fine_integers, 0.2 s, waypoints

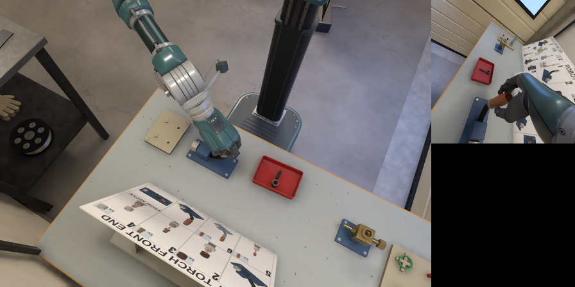R 512 33 149, -1 0 -100, 21 98 0, 27, tips 15 25 125, 24 67 126, 7 66 126, -10 43 56, -22 42 51. Camera 800 180 863, -36 -21 -91, -50 86 -1
51221,3298,14924,-3379,-31175,-40,2683,1495,2472,12485,2433,6732,12618,679,6577,12568,-1046,4261,5637,-2207,4159,5108

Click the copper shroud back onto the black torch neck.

51256,3298,16081,-3372,-31167,-23,4961,1495,1172,12385,2333,8132,12518,679,8077,12468,-1049,4083,6019,-2107,3959,5608
